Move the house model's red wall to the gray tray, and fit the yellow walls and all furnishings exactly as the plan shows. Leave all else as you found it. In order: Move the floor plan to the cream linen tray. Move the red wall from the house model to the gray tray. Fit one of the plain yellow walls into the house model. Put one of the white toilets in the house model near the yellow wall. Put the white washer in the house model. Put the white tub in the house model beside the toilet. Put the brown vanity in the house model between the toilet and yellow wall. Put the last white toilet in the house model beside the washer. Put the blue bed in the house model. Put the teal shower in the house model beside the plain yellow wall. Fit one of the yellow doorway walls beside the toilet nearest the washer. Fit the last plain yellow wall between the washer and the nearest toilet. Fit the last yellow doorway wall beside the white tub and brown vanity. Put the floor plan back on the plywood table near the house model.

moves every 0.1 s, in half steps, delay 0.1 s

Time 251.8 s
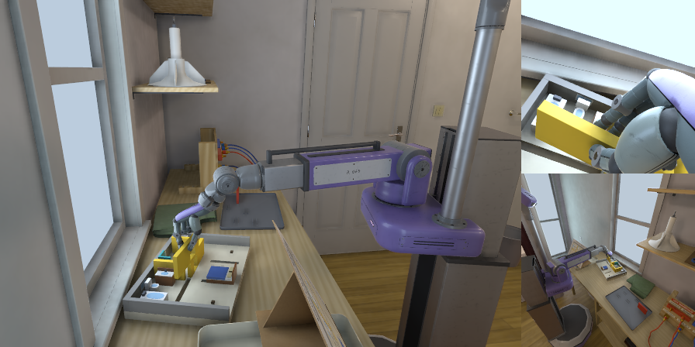C518 R446626455498597475401503516010t515533622i524557622m506558623r492529572l483531564e500577474

R486498474498488500500
hold
hold
hold
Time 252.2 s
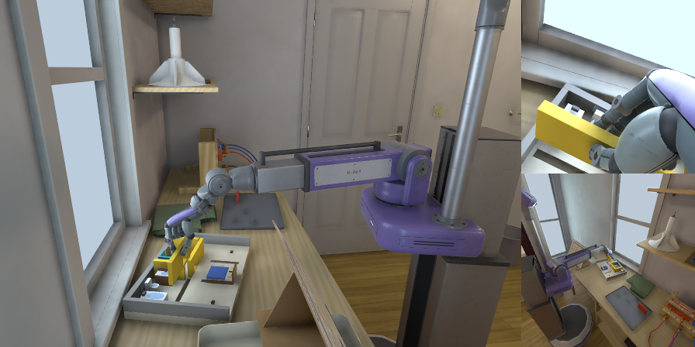C518 R445626453499597474401502513010t515533622i524557622m506558623r492529572l483531564e498577473

hold
hold
hold
R503498504
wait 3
R498524500500498500500
R496552499
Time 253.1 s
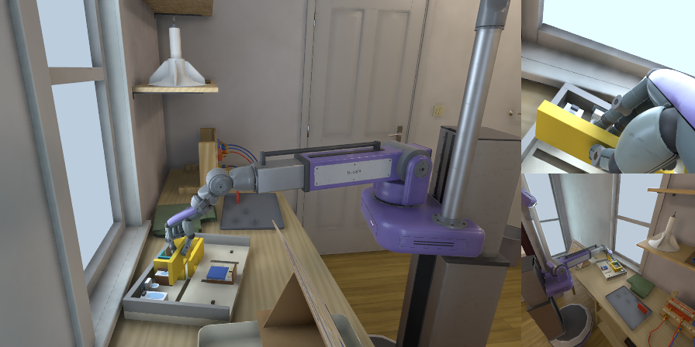C518 R445627453499597474401502513010t515533622i524557622m506558623r492529572l483531564e497579473

R498570498
R502570500
R503558504
R503540504
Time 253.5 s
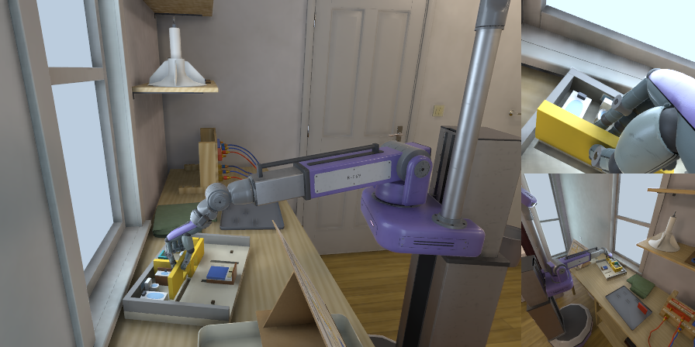C518 R444641452499597474401503512010t515533622i524557622m506558623r492529572l483531564e497590473

R502520502
hold
hold
hold
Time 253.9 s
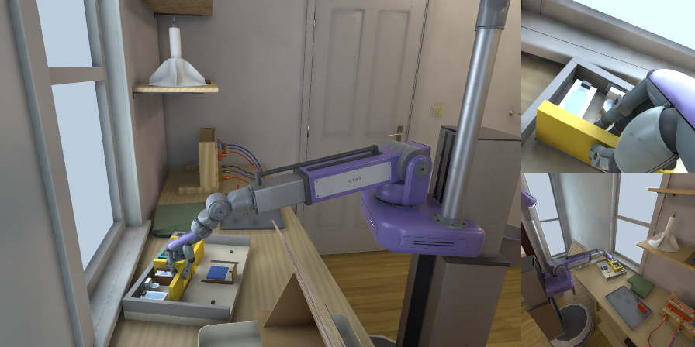C518 R444645453499597474401503512010t515533622i524557622m506558623r492529572l483531564e497593473

hold
R500498502498500498500
R501500504
R501504504
R502506502
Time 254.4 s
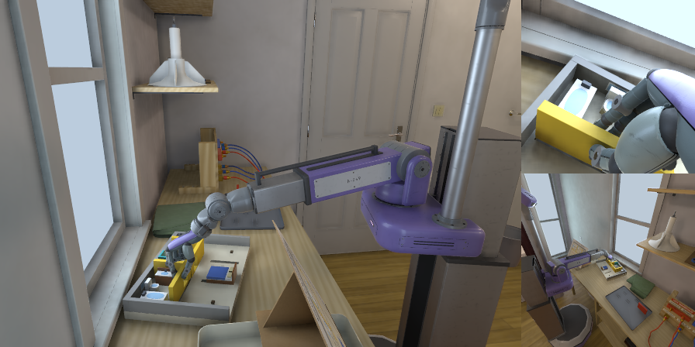C518 R444646453500596473401503512010t515533622i524557622m506558623r492529572l483531564e496593473

R502506500
R502506502
R502506502
R502504502
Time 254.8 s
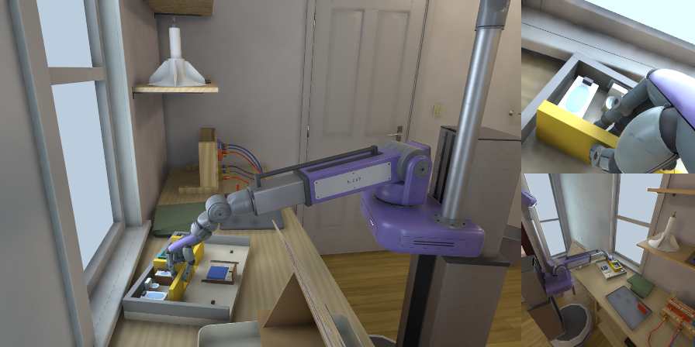C518 R444648453500596473401504512010t515533622i524557622m506558623r492529572l483531564e496595473

R500504502
hold
hold
R502498502
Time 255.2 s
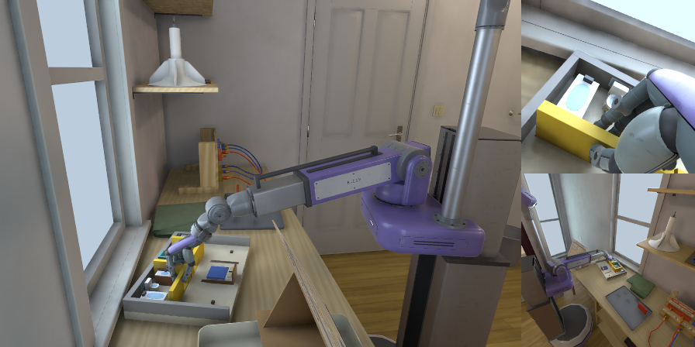C518 R444649453500596473401503512010t515533622i524557622m506558623r492529572l483531564e496596473

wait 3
Rt500503499i499498499m500499499
Rt499500500i500499500m500501500r500500501l501500500
Rt500499500i500501500r500500501l501500500
Rm500501500r500500499l500500501
Rt500499500i500501500m500501500r500500499l499500500
Rt500499500i500502500m500502500l499500500
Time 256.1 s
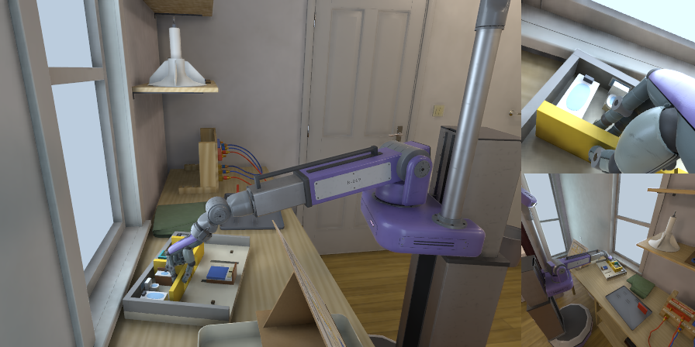C518 R444649453500596473401503512013t515531623i524559622m506560623r492530572l482531564e496596473

Rt500495500i501507501m500505500
Rt500493500i501513501m500510500r500501503l500501502
Rt500495500i500511501l500502504
Ri499505500r499501505l500501506
Rl500501505
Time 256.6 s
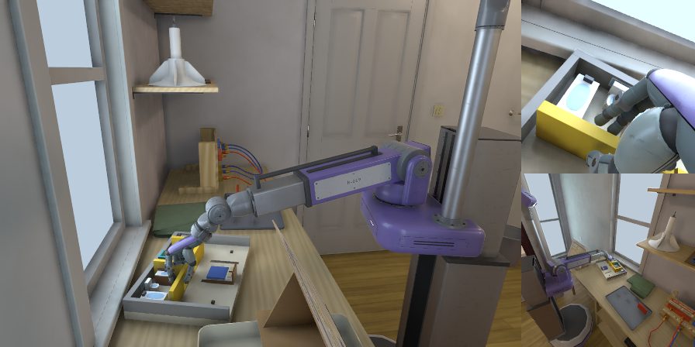C518 R444649453500596473401503512029t514526623i525570623m506569623r492530575l482532566e496596473

Rl500501502
Rr500501501l500501502
hold
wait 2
R502480502
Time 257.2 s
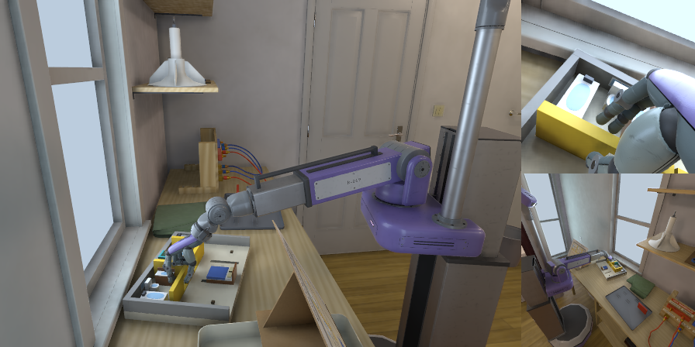C518 R444649453500596473401504512030t514525623i524570623m506570623r491532579l481533570e496596473

R502464502
R502450502
R502450502
R502466502
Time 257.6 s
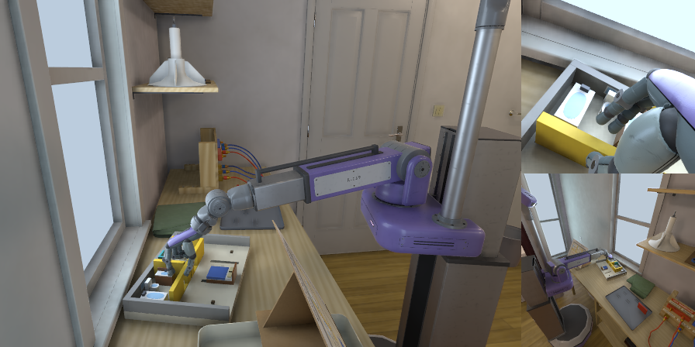C518 R444641453500596473401503512030t514525623i524570623m506570623r491532579l481533570e497589473

hold
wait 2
Rt501499500i500502500
Rt500492501i499510500m500505501r500501503l501500501
Rt500479502i499522499m500517502r498508523l499504513
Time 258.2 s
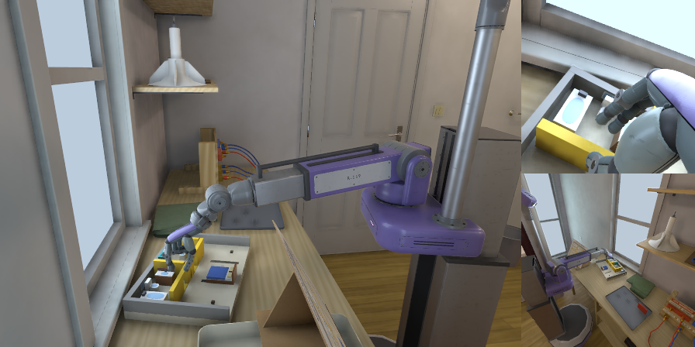C518 R444639453500596473401503512031t515525623i524571623m506570623r491532579l481533571e497588473

Rt500473501i498529497m499527501r495536541l494523530
Rt500473499i498524496m498529499r497561538l489552532
Rt500482497m498520497r498563519l490559517
Rm499510498l495544501
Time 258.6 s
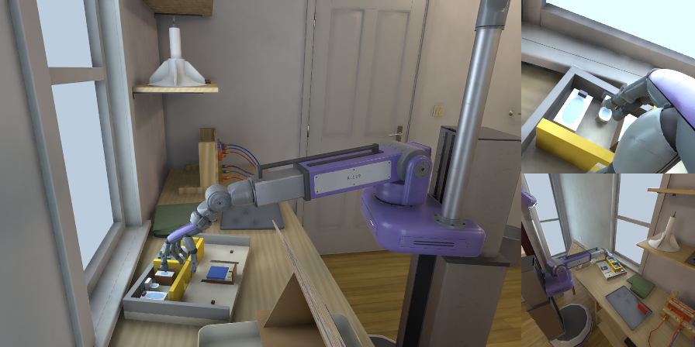C518 R444639453500596473401503512088t515496624i522600620m505599624r487575622l474565605e497588473

Rr500520497l500521495
Rm500501500l501510495
Rl501506497 B496500500
Rl500504498 B484500500
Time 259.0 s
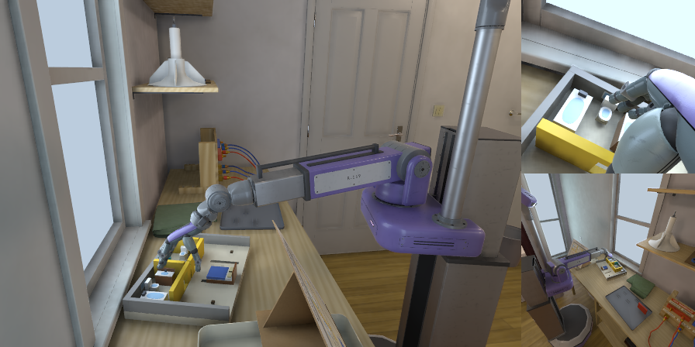C518 R444639453500596473401504512093t515491622i522603619m504605623r487605620l472599600e497588473

B469499500
B456499500
B449499500
R500498502 B447499500
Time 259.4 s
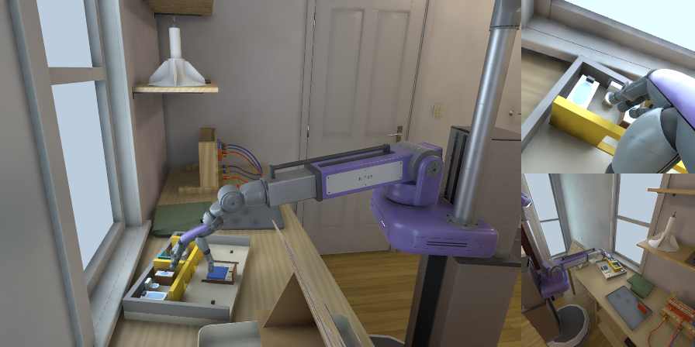C518 R460639452500596473401503512093t514490622i522603619m504605623r487605620l472601599e515587472

B452499500
B462499500
B478499500
hold
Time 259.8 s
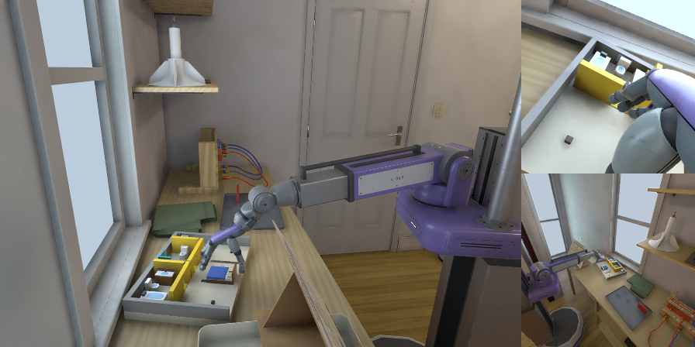C518 R479639451500596473401503512093t514490622i522603619m504605623r487605620l472601599e531588471

hold
hold
hold
hold
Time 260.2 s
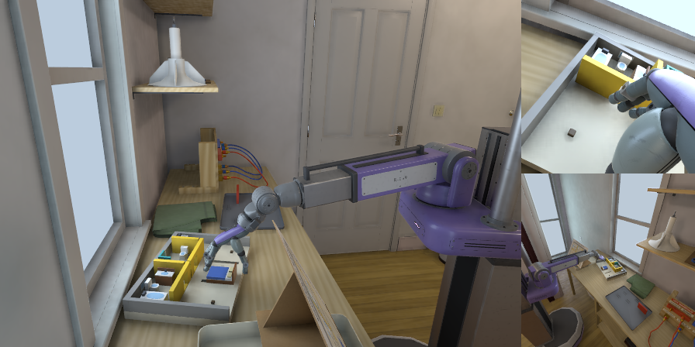C518 R479639451500596473401503512093t514490622i522603619m504605623r487605620l472601599e531588471

hold
hold
R497478480502498498500t501504500i500498501m500497500r500497500l500498501
R491456455503496493500t501508500i500495502m500494500r500494500l500496502
